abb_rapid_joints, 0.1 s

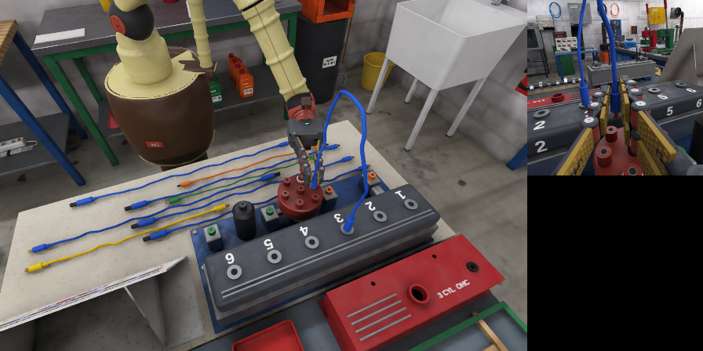R joints -66 28 53 71 -114 78 -25, 540 537 183, 100 5 0, 5 -100 -1, 12. Torso joints 255. Base. Camera 949 444 659, -65 -3 -76, -2 100 -2
MoveAbsJ [-66.0,27.9,52.9,70.5,-113.9,77.9,-25.2], vmax, fine, tool0;
g_MoveTo 12.4;
Set_torso [255.0];
Set_base [0.0,0.0,0.0];

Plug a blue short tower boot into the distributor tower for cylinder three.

MoveAbsJ [-65.9,27.5,53.9,69.6,-113.9,77.5,-25.6], vmax, fine, tool0;
g_MoveTo 0.0;
Set_base [0.2,0.0,0.0];
